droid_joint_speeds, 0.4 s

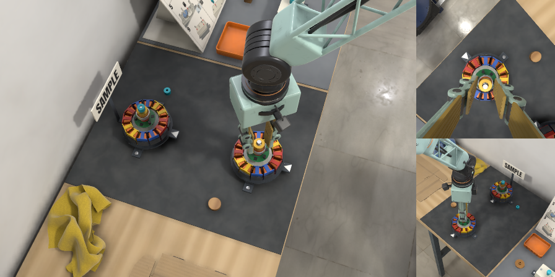R joints -11 45 97 0 39 -116, 831 154 123, 0 0 -100, 79 61 0, 36. Torso joints 165. Camera 731 649 1131, 19 -41 -89, -94 -33 -5

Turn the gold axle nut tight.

[0.00, 0.00, 0.01, 0.01, -0.02, -1.40, 0.79, 0.000]
